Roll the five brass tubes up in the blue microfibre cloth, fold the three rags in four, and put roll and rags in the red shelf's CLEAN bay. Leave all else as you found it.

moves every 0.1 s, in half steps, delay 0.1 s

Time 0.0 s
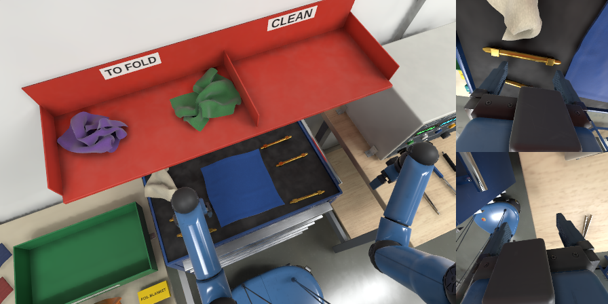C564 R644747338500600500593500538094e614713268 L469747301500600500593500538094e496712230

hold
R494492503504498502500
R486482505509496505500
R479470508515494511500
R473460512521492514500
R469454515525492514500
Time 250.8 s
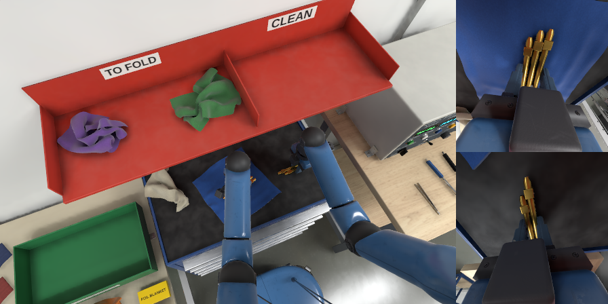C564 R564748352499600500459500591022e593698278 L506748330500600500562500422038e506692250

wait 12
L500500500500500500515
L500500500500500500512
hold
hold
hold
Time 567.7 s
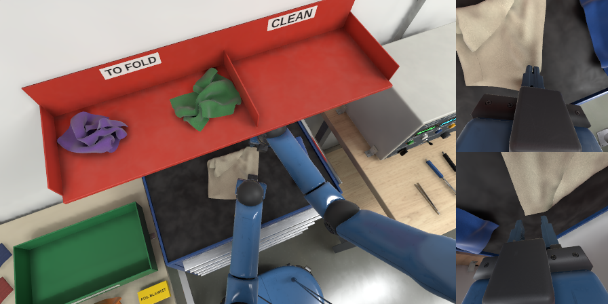C564 R527739372486595527403482514036e578689289 L519738330509590543598500481002e507701227

R526484482502522522500 L497472490506516497500
R529484483500522522500 L495474490504516500500
R529484485500520520500 L495474490504516500500
R527486484498520520500 L497472492506516501500
R524488482494520521500 L495472492507516507500
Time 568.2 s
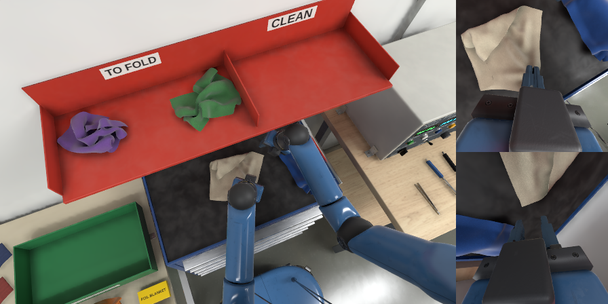C564 R535734367472591532414462533036e588696279 L518730328517588545594500466002e506702225

R522490480488516521500 L495470492509514513500
R518492476484514520500 L495470492510512517500
R518490476482514520500 L495470492510512519500
R518490476480514520500 L495470492510512519500
R518490476480514520500 L495470492512512519500
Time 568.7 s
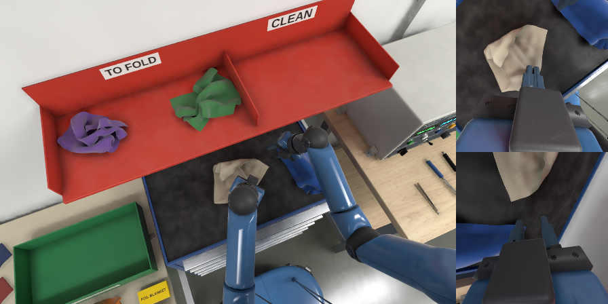C564 R541731362459587527430451552036e594699274 L517722326512585551587515454002e506702223

R518490476482514520500 L493470495512512519500
R518492476482514520500 L493470495512512521500
R518490476482514520500 L495468492510512521500
R518488476482514520500 L495468492510512519500
R518488476480514520500 L495468494512512519500
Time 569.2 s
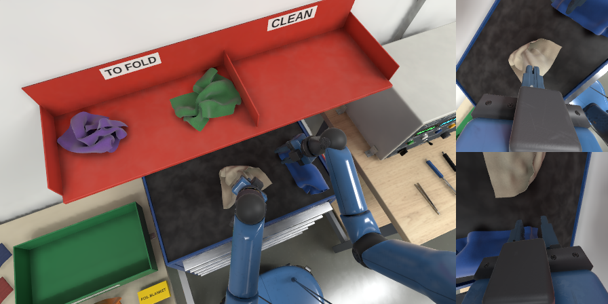C564 R546728355446582518448451569036e598701270 L515714324502581558576536447002e507703219

R516490476480514520500 L495470494512512519500
R516490476482514520500 L495470492510512519500
R518488478482514520500 L495468492510512521500
R518488478482514520500 L495466492512512521500
R514488477480512518500 L495462494512512519500
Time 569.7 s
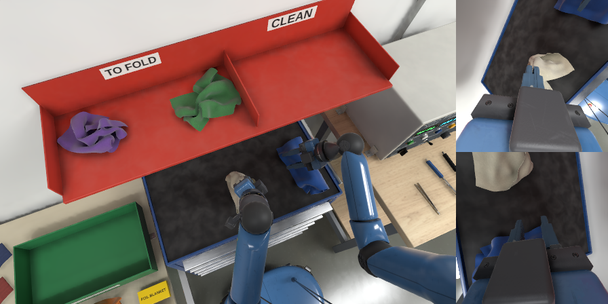C564 R551725349433573512468457584036e602702265 L514705322495574567561555443002e507703216

R508490477478510518500 L495456494510512519500
R500492476475508514500 L494444497510508521500
R494492474473506512500 L492432501510506523500
R490490477473504512500 L492426503510506525500
R488492477473504512500 L492424501510506525500
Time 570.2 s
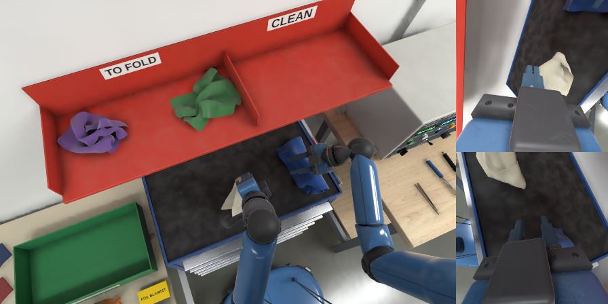C564 R552722342423564503482473595036e604703262 L512690321487565575543571445002e508703217

R488490477471504511500 L492422501510506523500
R488490477473502510500 L492426501510506521500
R490492481479502510500 L494438501508504519500
R493494485483502508500 L496454500505502516500
L498474500
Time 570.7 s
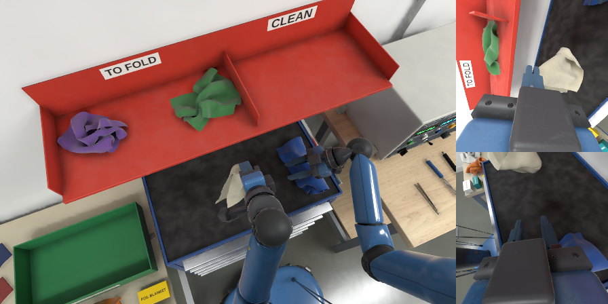C564 R549720336417555491487496599036e604703263 L510671321479555581523583449002e511701227

L500492500502502502500
hold
hold
R500500498498500500500
hold
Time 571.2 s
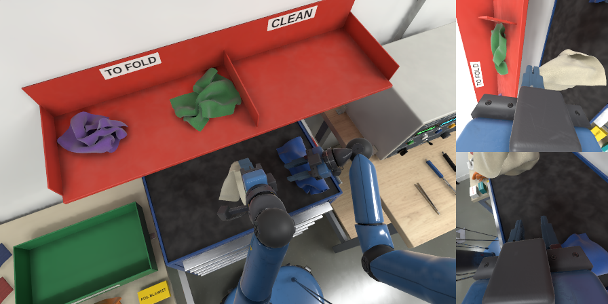C564 R549720335416553489487500599036e604702263 L510667321478553582519585451002e511701228

hold
hold
hold
hold
hold
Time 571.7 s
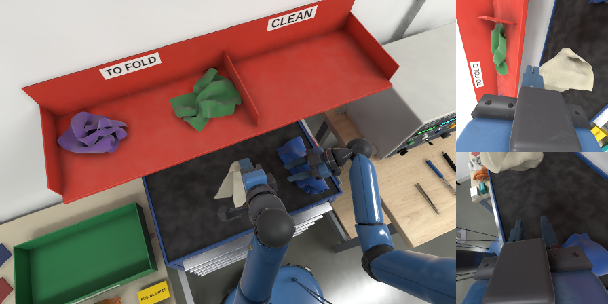C564 R549720335416553489487501599036e604702263 L510667321478553582520585451002e511701228

hold
hold
hold
hold
hold
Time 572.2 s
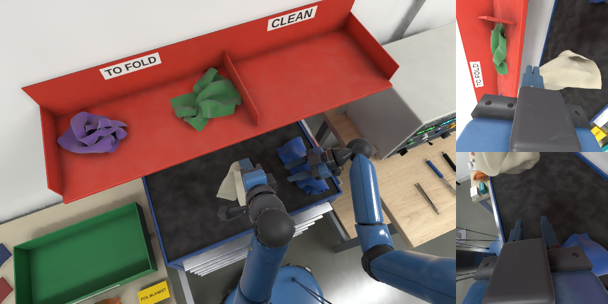C564 R549720335416553489487501599036e604702263 L510667321478553582520585451002e511701228

hold
hold
hold
hold
hold
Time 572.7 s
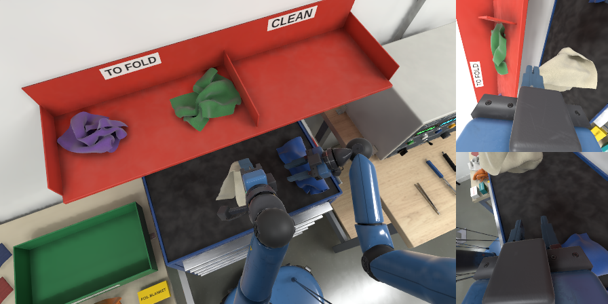C564 R549720335416553489487501599036e604702263 L510667321478553582520585451002e511701228

hold
hold
hold
hold
hold
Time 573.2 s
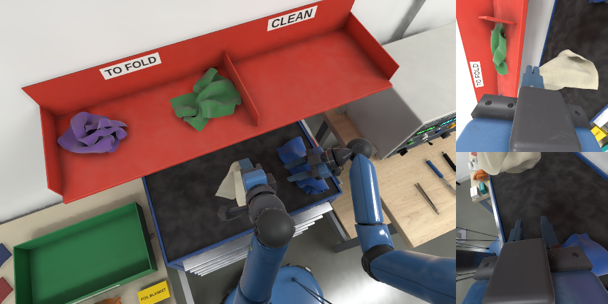C564 R549720335416553489487501599036e604702263 L510667321478553582520585451002e511701228

hold
hold
hold
hold
hold
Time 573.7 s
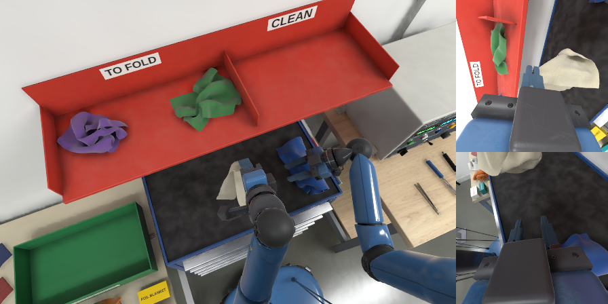C564 R549720335416553489487501599036e604702263 L510667321478553582520585451002e511701228

hold
hold
hold
hold
hold
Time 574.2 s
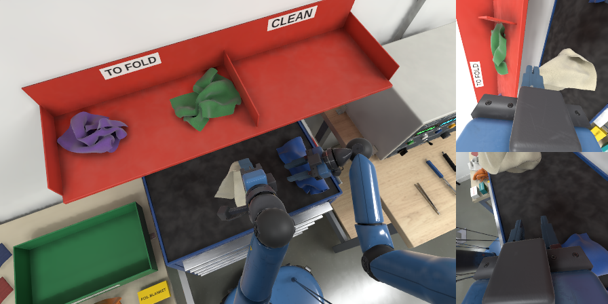C564 R549720335416553489487501599036e604702263 L510667321478553582520585451002e511701228

hold
hold
hold
hold
hold
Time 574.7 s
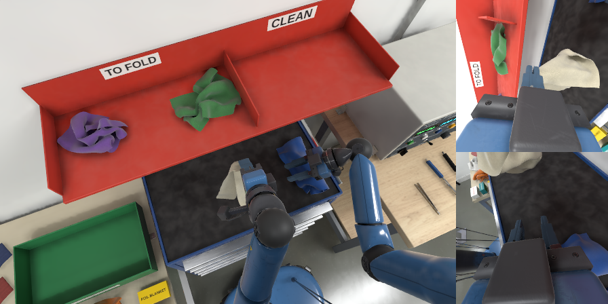C564 R549720335416553489487501599036e604702263 L510667321478553582520585451002e511701228

hold
R497496492502506500500 L496498500500494500500
R493492485502514502500 L494500503500488500500
R490490477500522502500 L492500503500482500500
R489488471500526502500 L490498503500478500500
R489486469500528502500 L490500503500476502500
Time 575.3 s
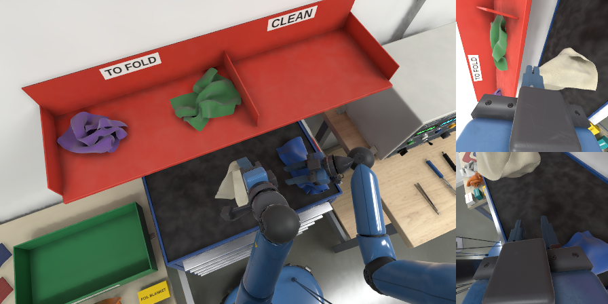C564 R547718331415552500500500600036e604704255 L508668322469553579525585453002e512701229

R487486469500528502500 L490500503500476502500
R487488471500528502500 L488500503500476500500
R489488471500528504500 L488500505500476500500
R489488471500528504500 L490502505500476500500
R487488469500530502500 L490502503500476500500
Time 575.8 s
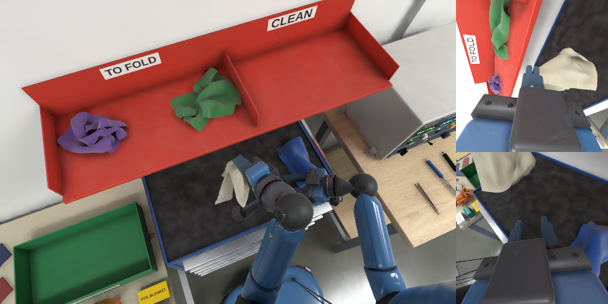C564 R544715323417551523527500596036e607703235 L505668323451553570535585460002e516699234

R483488469500530502500 L490500501500476500500
R479490470502528504500 L488500501500476500500
R475494472502528504500 L488502503500476500500
R474494474502528504500 L488504503500474500500
R474494474502528504500 L488504503500474500500
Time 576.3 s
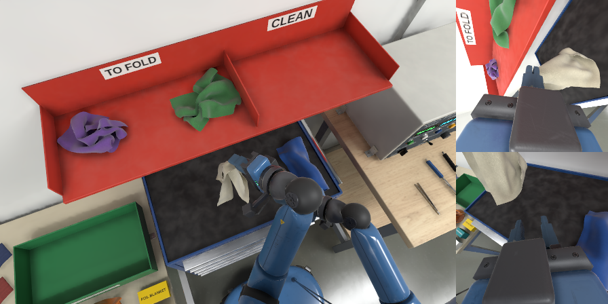C564 R538712315426548546553500585036e618699220 L502668324437553557543585469002e519696240

R473494472502528504500 L488502503500474500500
R475494472502526504500 L488502503500474500500
R476492474502524504500 L488504501500476500500
R478494478502522502500 L490504501500480500500
R482494483502518502500 L492502501500484500500
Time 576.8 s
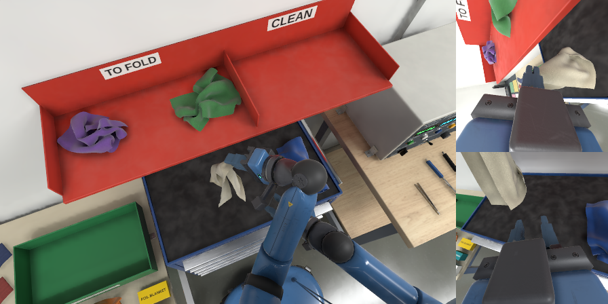C564 R531710307437545564571500570036e634697226 L499670325425553540549585480002e521693246

R491494491502512502500 L496500500500490500500
R498498496
hold
hold
hold
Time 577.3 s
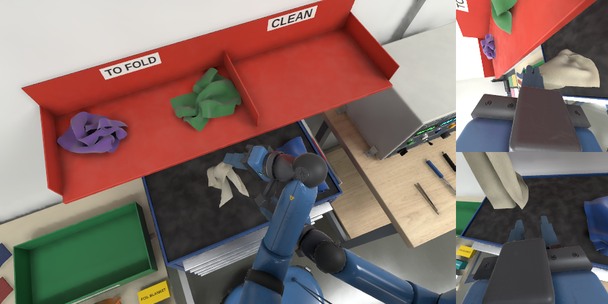C564 R529710305442544569576500565036e635698233 L498670325423553535550585483002e522691248

hold
hold
hold
hold
hold
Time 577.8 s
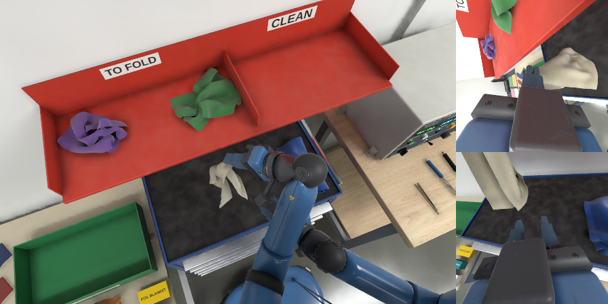C564 R529710305442544569576500565036e635698232 L498670325423553535550585483002e522691248

hold
hold
hold
hold
hold
